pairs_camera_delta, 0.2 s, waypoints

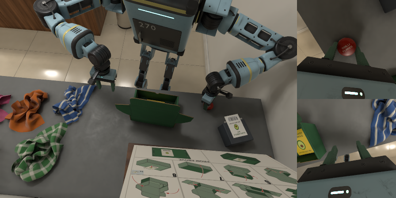R -215 -58 868, -6 58 81, -98 -17 4, 60. L 343 31 975, 14 55 83, -64 69 -35, 54. Base. Camera 896, 3 -44 -90

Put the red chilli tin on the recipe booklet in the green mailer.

R: position x=-1 y=+0 z=-1 rotation rx=+0.0 ry=+0.4 rz=+0.8 | L: position x=-4 y=-30 z=-48 rotation rx=-0.3 ry=-0.1 rz=+0.1 grip=-6 | base forward=+0 left=+0 turn_left=+0.0
